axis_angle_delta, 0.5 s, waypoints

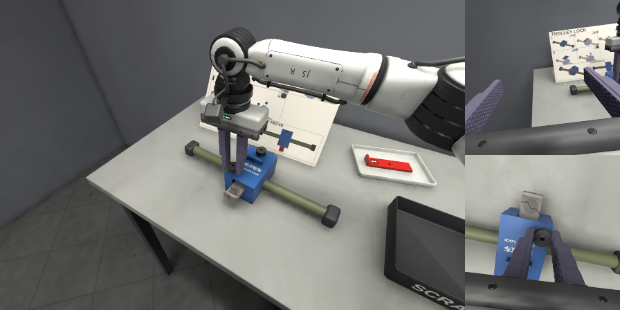R 507 -22 886, 0 0 -100, 54 84 0, 26. L 426 414 1057, 81 -58 -7, -58 -81 3, 128. Base. Camera 153 -4 1252, 73 -3 -68, -5 -100 0

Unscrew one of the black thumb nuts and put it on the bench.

right position: 0.0 0.0 0.0; rotation: 0.00 0.00 1.00 67.7; gripper: 2.2
left position: 0.0 0.0 0.0
base: 0.0 0.0 0.0
